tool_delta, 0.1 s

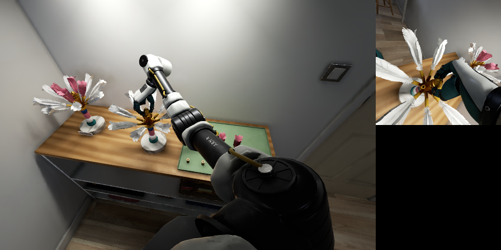R -200 499 570, 0 100 0, -91 0 -42, 23, tips 15 27 124, 24 66 126, 6 66 126, -10 40 66, -22 39 60. Base. Head -46 46. Camera 1552, 0 72 69, 100 0 0

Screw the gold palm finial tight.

R501499500500500535484t501506498i500494499m500496499r500500498l501500498 B500500500
